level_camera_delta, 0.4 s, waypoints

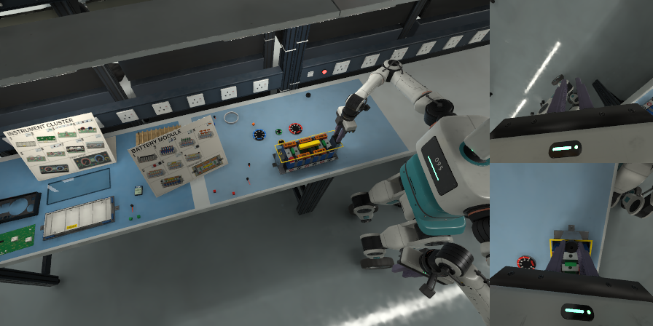R 451 1119 769, 0 100 0, 16 0 -99, 30. L 492 939 100, 0 100 0, -89 0 46, 22. Base. Camera 2004, -3 87 48, 100 3 0

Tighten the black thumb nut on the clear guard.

R500500500500601500489 L500500500 B500500500
